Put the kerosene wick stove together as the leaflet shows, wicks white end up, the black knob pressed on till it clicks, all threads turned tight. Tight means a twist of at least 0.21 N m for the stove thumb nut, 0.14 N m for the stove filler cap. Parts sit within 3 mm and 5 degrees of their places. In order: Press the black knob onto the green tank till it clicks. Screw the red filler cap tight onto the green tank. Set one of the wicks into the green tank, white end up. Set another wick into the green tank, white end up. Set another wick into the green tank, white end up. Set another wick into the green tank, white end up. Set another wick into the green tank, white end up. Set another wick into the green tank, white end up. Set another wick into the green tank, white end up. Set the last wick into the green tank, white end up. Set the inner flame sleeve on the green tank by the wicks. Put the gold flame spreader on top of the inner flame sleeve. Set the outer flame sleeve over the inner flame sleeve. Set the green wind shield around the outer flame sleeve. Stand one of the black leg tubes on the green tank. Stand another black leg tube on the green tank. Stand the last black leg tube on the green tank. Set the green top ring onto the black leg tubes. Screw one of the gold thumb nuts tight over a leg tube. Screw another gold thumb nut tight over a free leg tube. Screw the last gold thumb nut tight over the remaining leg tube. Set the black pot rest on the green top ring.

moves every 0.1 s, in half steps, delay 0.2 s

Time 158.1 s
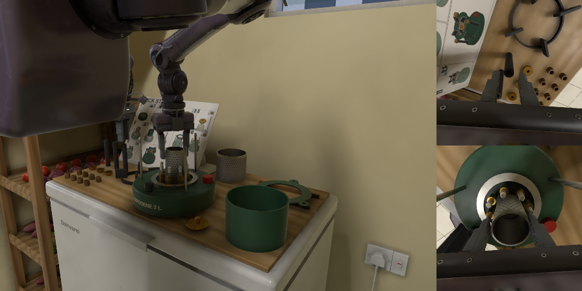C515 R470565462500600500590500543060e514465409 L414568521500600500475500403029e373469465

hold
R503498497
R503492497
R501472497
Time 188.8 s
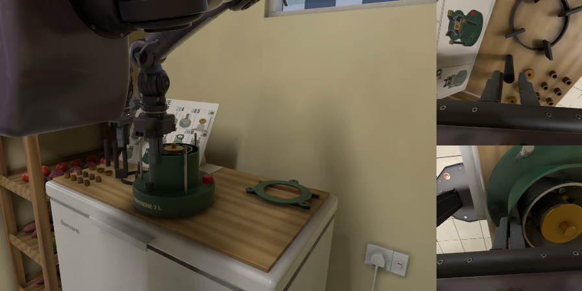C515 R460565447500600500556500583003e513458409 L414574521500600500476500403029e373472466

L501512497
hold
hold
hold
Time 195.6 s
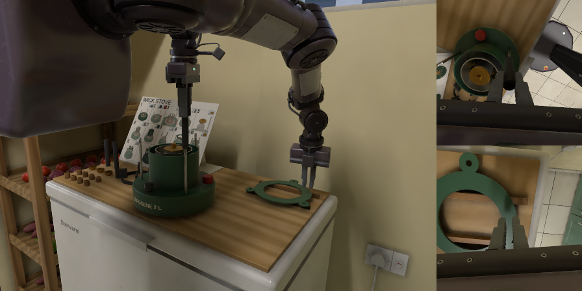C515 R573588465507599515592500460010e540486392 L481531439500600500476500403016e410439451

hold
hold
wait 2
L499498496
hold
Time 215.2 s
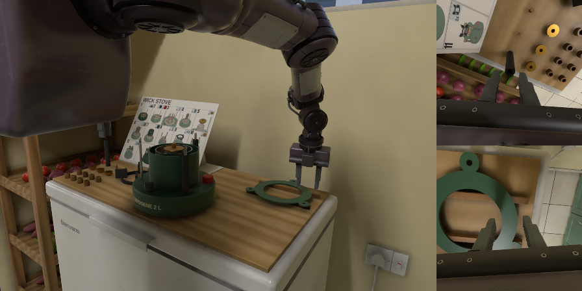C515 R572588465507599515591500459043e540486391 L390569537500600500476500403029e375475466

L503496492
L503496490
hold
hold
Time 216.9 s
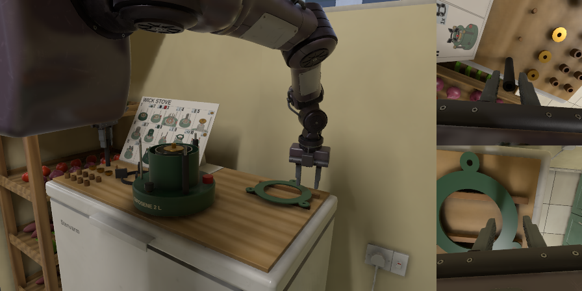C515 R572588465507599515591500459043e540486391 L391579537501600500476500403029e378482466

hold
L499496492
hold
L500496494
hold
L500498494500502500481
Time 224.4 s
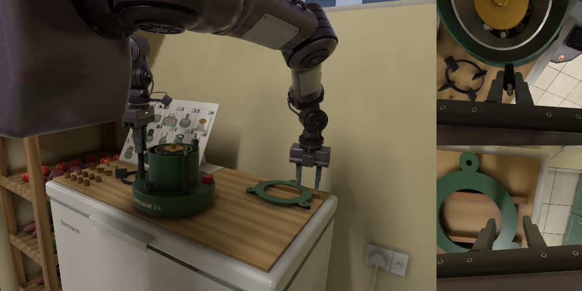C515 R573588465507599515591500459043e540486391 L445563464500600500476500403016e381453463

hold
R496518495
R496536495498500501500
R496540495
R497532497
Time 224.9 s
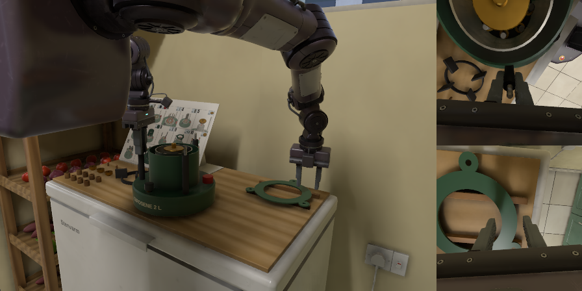C515 R573589465507599515591500459043e540487392 L445564464501600500476500403016e381454463

R496518495
hold
hold
hold
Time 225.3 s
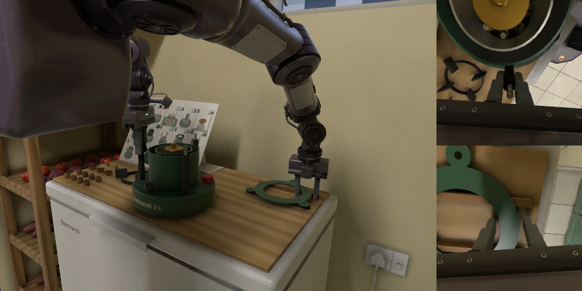C515 R572597465506599514591500459043e535494395 L445564464501600500476500403016e381454463

hold
hold
R495498493
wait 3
R496496495500500500460
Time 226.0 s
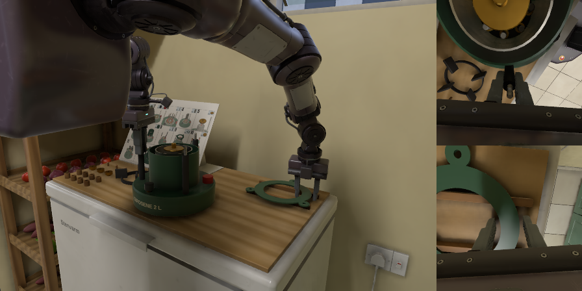C515 R572597465506599514591500459043e535494394 L445564464501600500476500403016e381454463

R496496495500500500460
R496496495500500500460
hold
R498498494500500500465
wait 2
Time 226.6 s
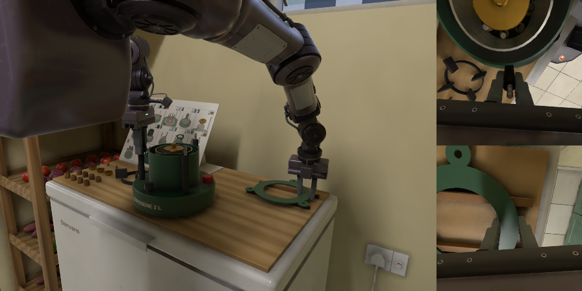C515 R572597465506599514591500459027e535494395 L445564464501600500476500403016e381454463

hold
hold
hold
hold
hold
L497500499500500500523
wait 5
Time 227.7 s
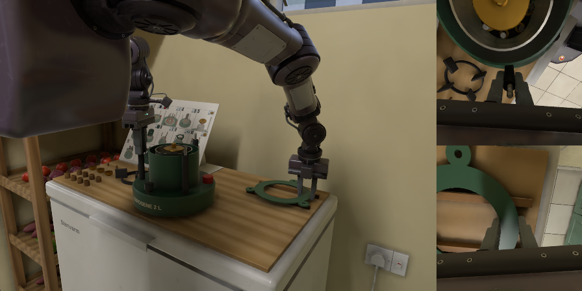C515 R572597465506599514591500459027e535494395 L445564464501600500476500403018e381454463

hold
hold
R496496495 L499496498
R496490495 L499492498
R495468493 L499474496
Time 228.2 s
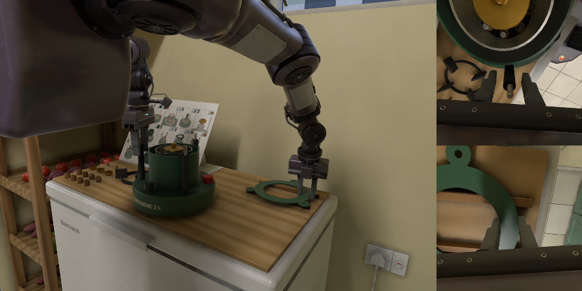C515 R572597465506599514591500459027e535494395 L445564464501600500476500403039e381454463

R491442493 L499452496
R475416491e537436474 L499432496e490464487
R457404489e534428471 L495426498
R442406489e526438473 L486446508500496500500e494480490
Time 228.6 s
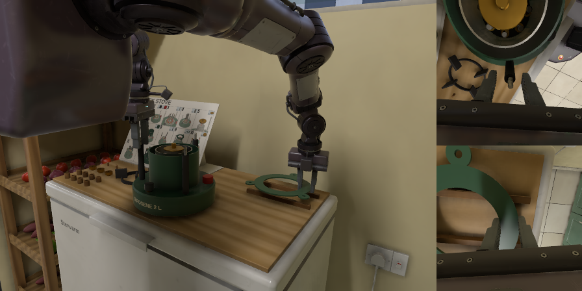C515 R571589465507599514591499459027e539488392 L445556464501600500476500403039e379451462

R427418490e517452478 L474474521500490500500e481494495
R419426491e510460483 L456502546500484500500e465520503
R412432490e506464487 L439526563500478500500e456544509
R408438489e501470493 L432542568500474500500e455546507
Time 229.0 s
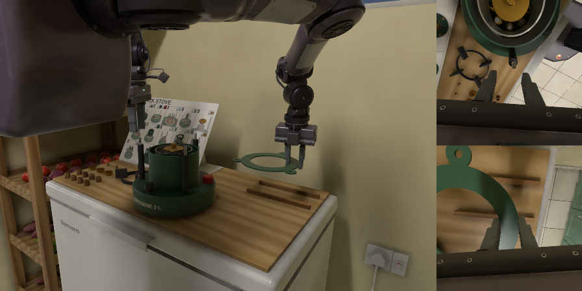C515 R558570462507599514591500459027e547474384 L442547468501600500481501402039e374445459

R405444488e496474500 L432550566500474500500e460552507
R404448486e492476507 L435554565500474500500e470548506
R402452487e488480513 L436556562500474500500e478544504
R402458485e484484519 L440558560503476501500e480550504
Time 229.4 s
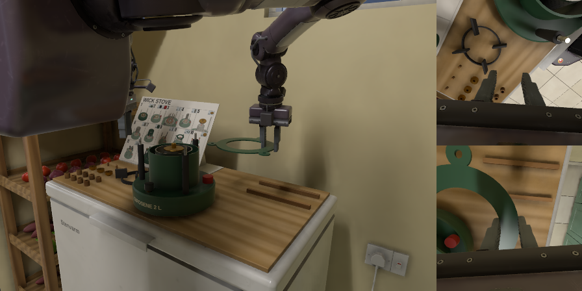C515 R538557460507599514591499459027e548466381 L427557483500600499500499400039e363455460

R400460486e481486523 L440562560503476501500
R398464487e472474528 L442564560500476500500e496548506
R398470487e464464534 L443566557502478499500e500552504
R395478486e461476537 L448572553502478499500
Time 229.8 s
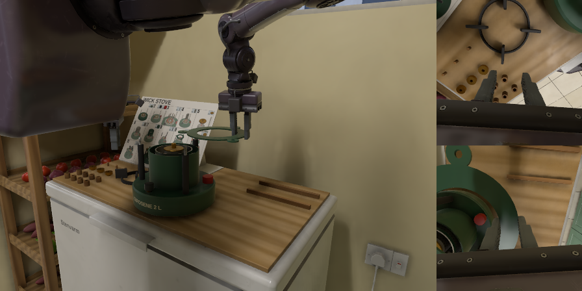C515 R516548458507599514591500459027e545462384 L413570497500600500519500402039e358465461

R396486483e462492539 L454570546502480499500
R414502485e465504537 L469560532501488502500
R437518488e470514533 L485544517501494502500
R467530492e483518522 L497522503
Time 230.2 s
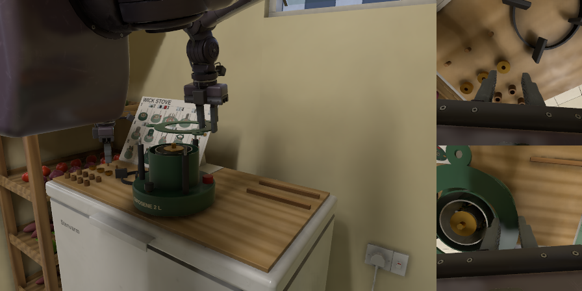C515 R493544455507599514591499459027e537456391 L402586509500600500534500406039e359475462

R489532494 L501504497
R499520496 L500496496502500499500
hold
hold
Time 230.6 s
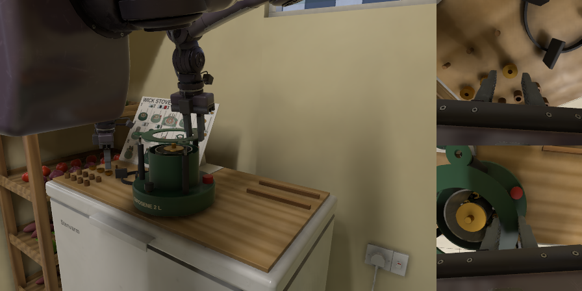C515 R487550454507599514591500459027e533459396 L401591510500600500536500407039e362478463

hold
L501498497
hold
R503498497503500501500 L503498497
R506498498 L504496494
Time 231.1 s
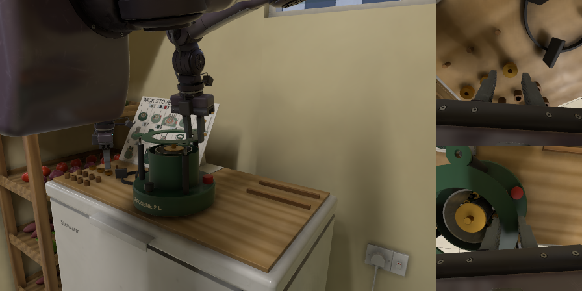C515 R487551454507599514591500459027e533459396 L401591510500600500536500407039e361478463

R504498499
hold
hold
hold
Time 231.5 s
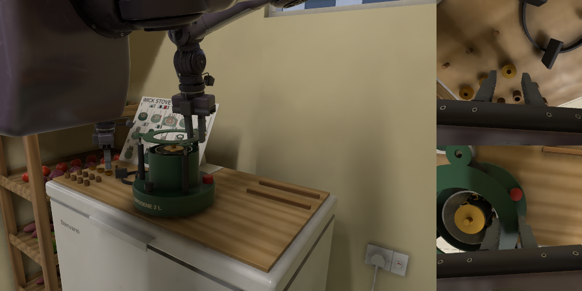C515 R487551455506599515591500459027e534460396 L402591510500600500536500407039e361478463

L501498497
R501500497501498502500
R501502497
R499502498498498501500
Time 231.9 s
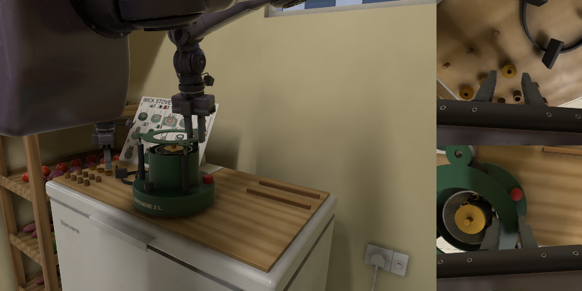C515 R487551455506599514591500460027e534460396 L402591510500600500536500407039e361478463

R499502498
R499506498
R499508498
R500508496
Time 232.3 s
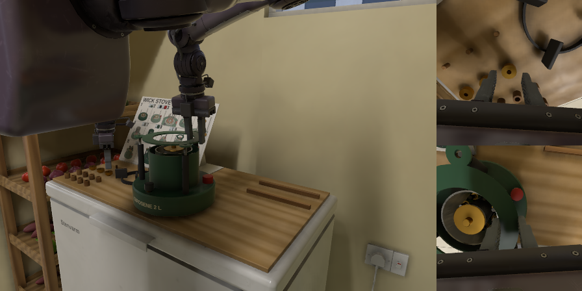C515 R487552455506599513592500461027e533460397 L402591510500600500536500407039e361478463

R500508496
R500510496
R500510496501500502500
R501508497
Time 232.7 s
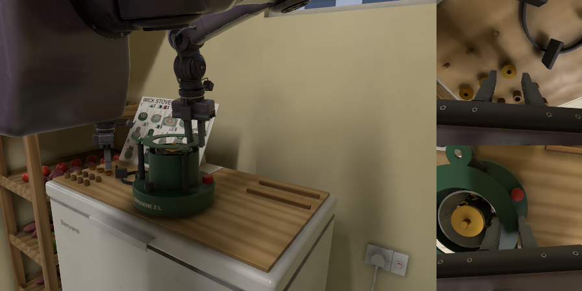C515 R487554455506599513592500461027e533461397 L402591510500600500536500407039e361478463

R501508497
R499508498
R499506496
hold
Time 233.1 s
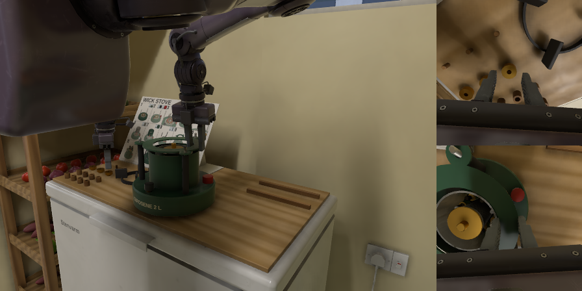C515 R487557455506599513592500461027e533463397 L402591510500600500536500407039e361478463

hold
hold
R501498497
L501500497
L500514496
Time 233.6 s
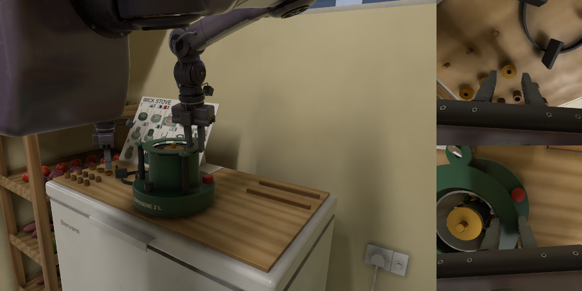C515 R487558455506599514592500461027e533464397 L402591510500600500536500407039e361478463

L499528496
L499532498
L501526497
L501514497
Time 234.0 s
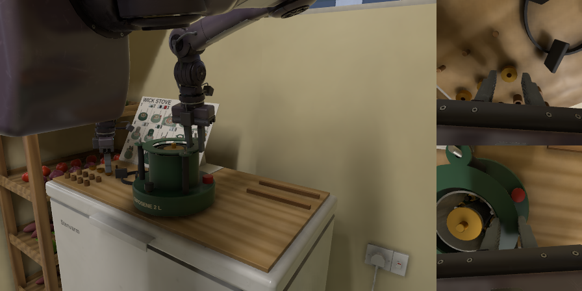C515 R487558455506599514592500461027e533464397 L401595510500600500536500407039e362480463

hold
hold
hold
hold
hold
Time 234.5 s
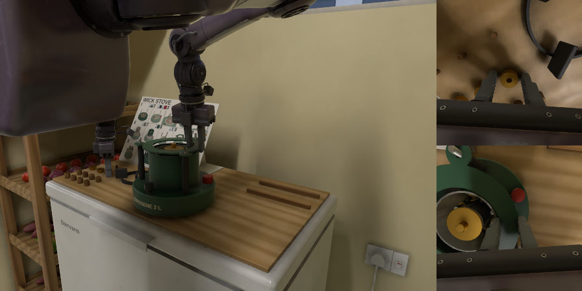C515 R487558455506599514592500461027e533464397 L401598510500600500536500407039e364483463

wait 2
R500500496500500500512 L499496496500500500475
hold
L501498497
hold
L501498497
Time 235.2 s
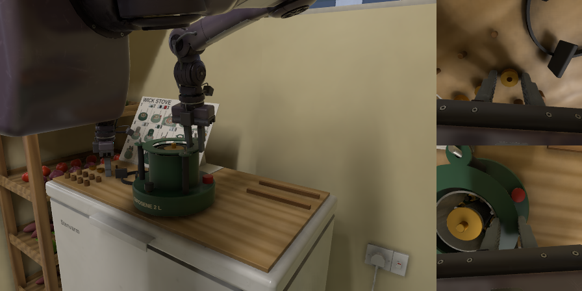C515 R487558455506599514592500461027e533464397 L401598510500600500536500407039e363482463

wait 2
R501498497
R501496497 L501496497
R501492497 L501490497
R501474497 L502470495
R502456495 L506446493500498500500
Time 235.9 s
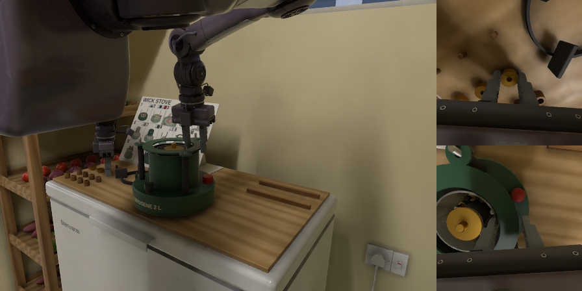C515 R487558455506599514592500461039e533464398 L401598510500600500536500407026e364483463

R509452490500498500500e506470487 L522424485500496500500
R521458483498492501500 L538412476500496500500
R546464471496484501500 L555414470500496500500
R573468456496476501500 L565424463498494501500e519468505
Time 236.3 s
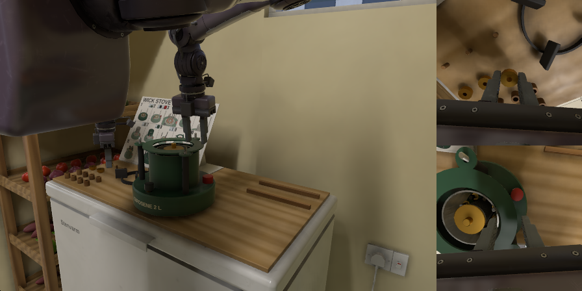C515 R488551455506599514592500461039e534459395 L403588509500600500537500407026e360477462

R586474446494472502500e547468428 L573432456498492501500e529470508
R589480443494470502500e539464426 L575436451501492502500
R587482444494468500500 L574442449500492500500
R587486444494468500500 L574448447500492500500
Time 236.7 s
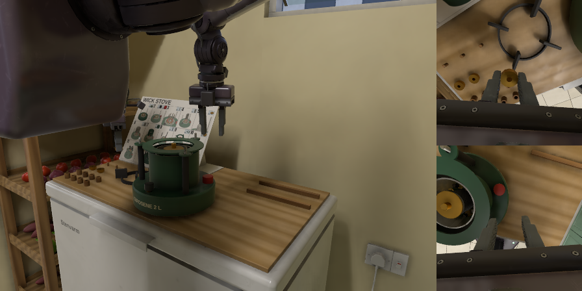C515 R499544448503599512597500474039e544454382 L415573503500600500540500409026e361470462

R588490446494470500500 L575452444500492500500e550474508
R589492443493470499500 L578454443500490500500e554468506
R589496443493468499500 L577456439498490501500e557462503
R590498445493468499500 L573458434497492499500e562460499
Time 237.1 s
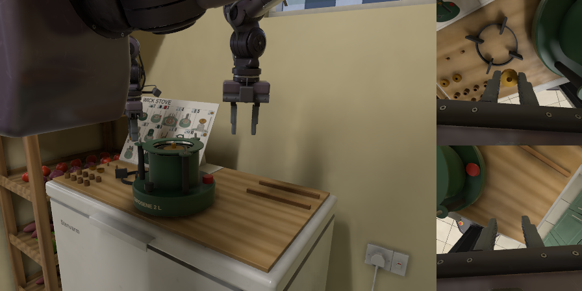C515 R521541434499600507600500501039e552452365 L434559490500600501547501412026e369465464

R588504446495470498500 L572462433500492500500e561468497
R581510449495470498500 L571464431500490500500e566466493
R560516461495478498500 L568468428499490498500e567472490
R535518475497486499500 L565472427499490498500e563482490
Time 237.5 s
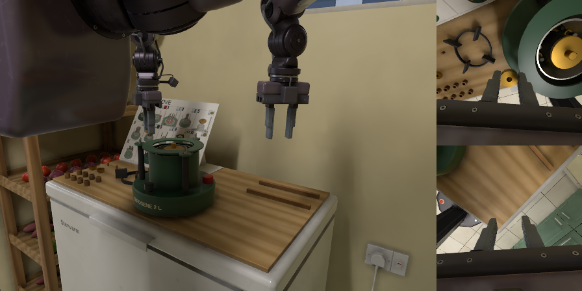C515 R541541422499600502597500524039e556454350 L451550477500600500553500415026e382456464

R515512490 L565474425499490498500e569482485
L561478422500492500500e572478480
L560484418500492500500e571484478
L557490417499490498500e569498479
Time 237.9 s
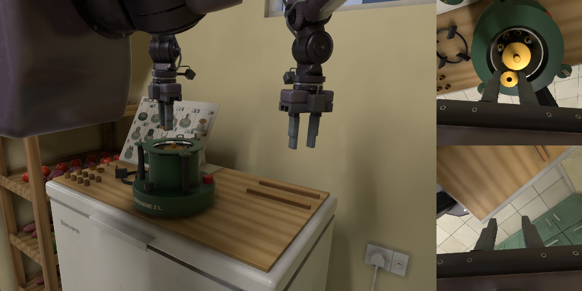C515 R551544417499600500593501536039e558456345 L466544461500600500560500420026e396450461

L547504428499492498500e561512485
L534520445500494500500e549518489
R496498500 L517528472e534518493
L503532490
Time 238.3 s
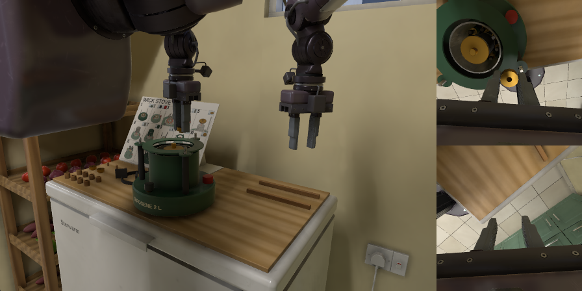C515 R551544417499600500593501536039e558456345 L478542445500600500564500423026e410449457

L497520499499500498500
hold
hold
hold
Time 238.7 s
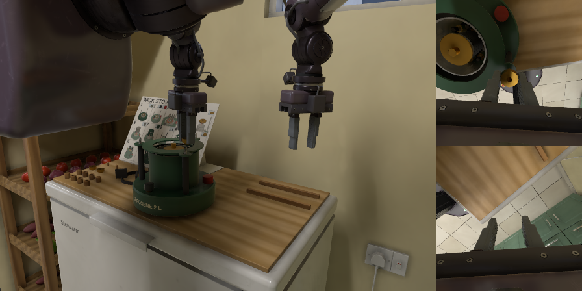C515 R551544417499600500593501536039e558456346 L482548439500600500566500425026e414453456

hold
hold
R494498500 L494500500
R492498501 L492500501
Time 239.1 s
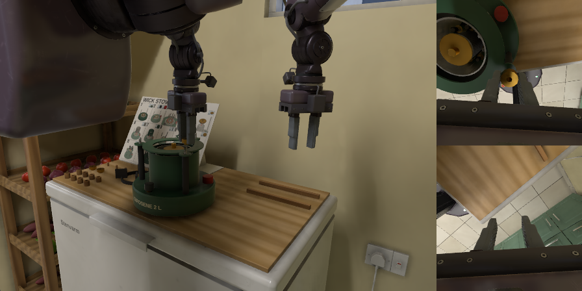C515 R551544417499600500593501536039e558456345 L482548439500600500566500425026e414453456

hold
hold
hold
hold
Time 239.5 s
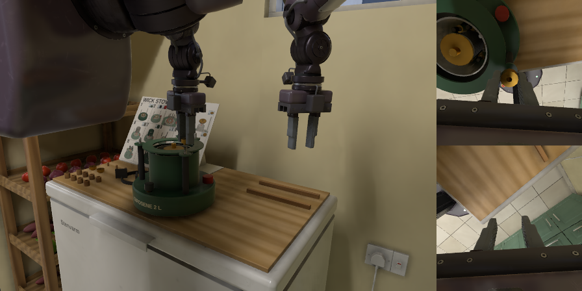C515 R551544417499600500593501536039e558456346 L482549440500600500566500425026e414453457

L497500499
L495502498
R496498500 L494502496
L494502496
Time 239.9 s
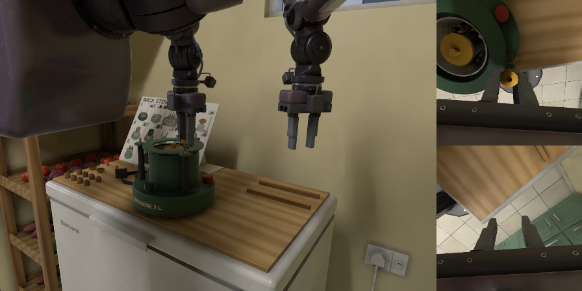C515 R551544417499600500593501536039e558456346 L482549440500600500566500425026e414453457

L497506497
L497508497
L497510499
L496510500
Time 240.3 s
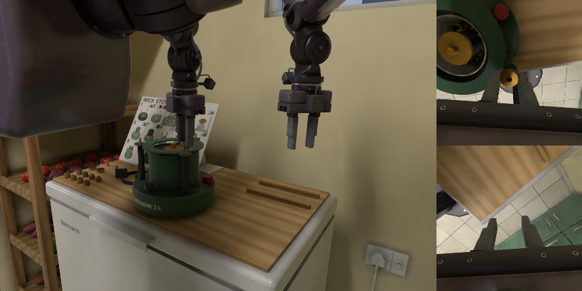C515 R551544417499600500593501536039e558456346 L481550439500600500566500425026e414453457

L496510500
L497510499
L497510499
L497506499
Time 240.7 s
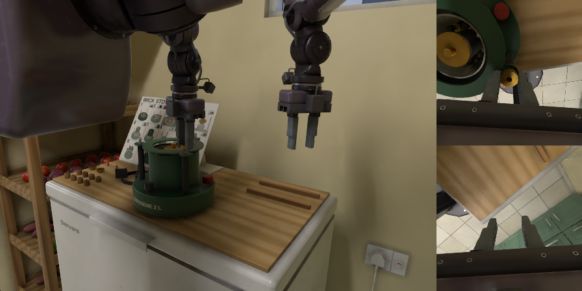C515 R551544417499600500593501536039e558456346 L481553439500600500566500425026e414455457

L497502499
hold
hold
L497502499500548500500e508486493
L498502501500596500500
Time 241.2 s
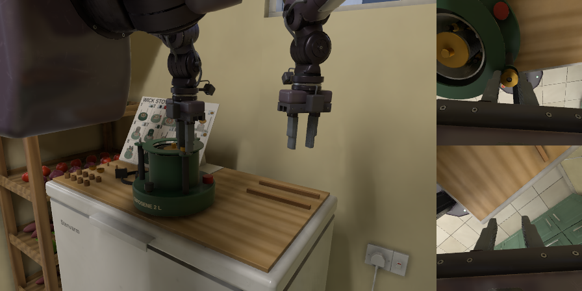C515 R551544417499600500593501536039e558456346 L481554439500600500566500425026e415456457

L498502501500614500500
L498502501500614500500e510470483
L498502501500614500500
L498502501500614500500e513468478
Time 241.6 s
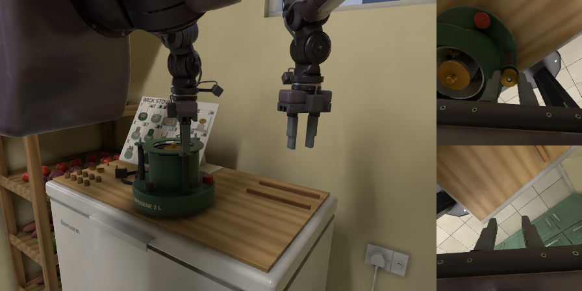C515 R551544417499600500593501536039e558455346 L481554439500600500525500403026e416452455

L498502501500614500500
L498502501500614500500
L500502500500614500500e516470474
L500502500500616500500
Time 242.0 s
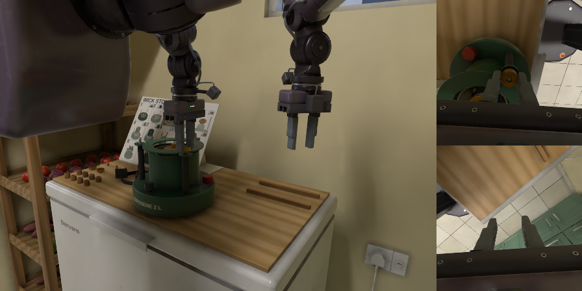C515 R551544417499600500593501536039e558456346 L481554439500600500434500425026e418444451

L499502498502616499500e518472469
L499502498502614499500
L499502498500614500500e512488482
L499502498500614500500e507498495
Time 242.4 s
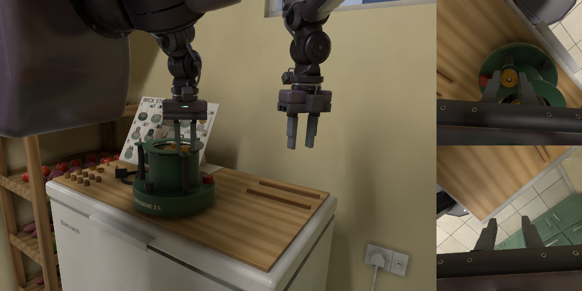C515 R550544417499600500593501536039e558456346 L481554439500600500400500491026e421437445

L499502498500614500500e507500495
L499502498500614500500e506502498
L499502498500614500500e503506503
L499502498500616500500e501506504
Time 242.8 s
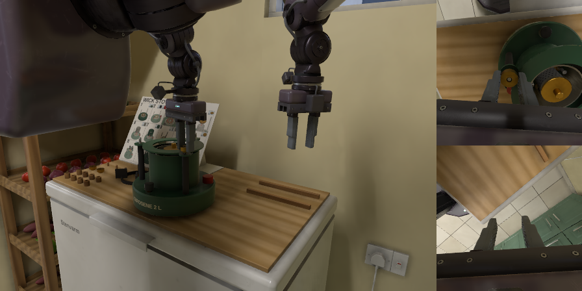C515 R551544417499600500593501536039e558456346 L481554439500600500436500577026e422435442

L497502499500616500500e504502499
L497502499500614500500e504502499
L497502499500614500500e503504501
L497502499500614500500e504502499
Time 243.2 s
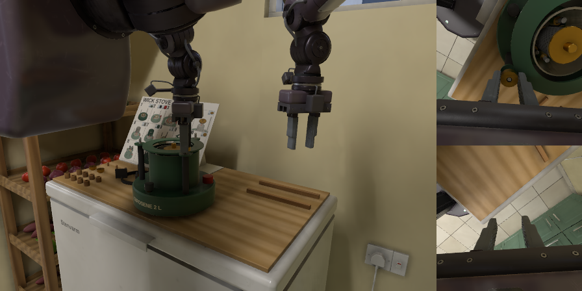C515 R551544417499600500593501536039e558456346 L481554439500600500518500598026e422435442

L497502499500614500500e504502499
L497500499500614500500e503504501
L497500499500616500500
L497500499500606500500
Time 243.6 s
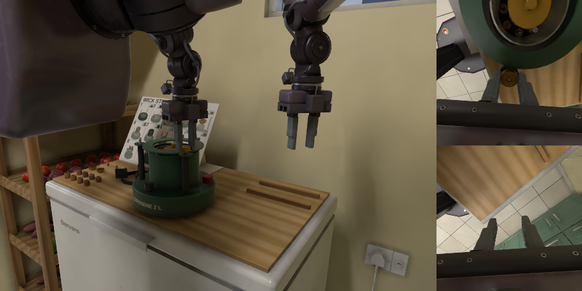C515 R551544417499600500593501536039e558456346 L481554439500600500586500551026e422435442

L497500499500566500500
hold
hold
L497500499500500500500
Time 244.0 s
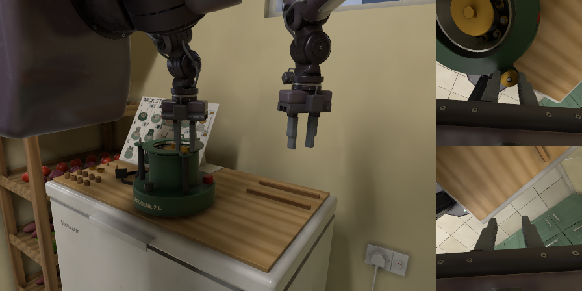C515 R551544417499600500593501536039e558456346 L481554439500600500598500481026e423432439

L497500499500500500511
hold
L497500499500498500500
hold
L497500499500488500500
